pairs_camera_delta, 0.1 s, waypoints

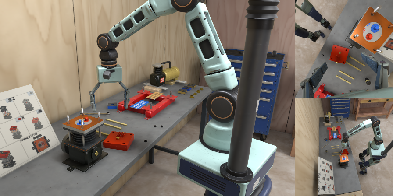R -158 41 1093, -2 94 35, -95 9 -29, 124. Base. Camera 605, 2 -94 -34

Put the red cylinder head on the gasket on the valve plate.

position x=+9 y=+29 z=+20 rotation rx=-0.1 ry=+8.5 rz=+3.1 grip=-3 | base forward=+0 left=+0 turn_left=+0.0
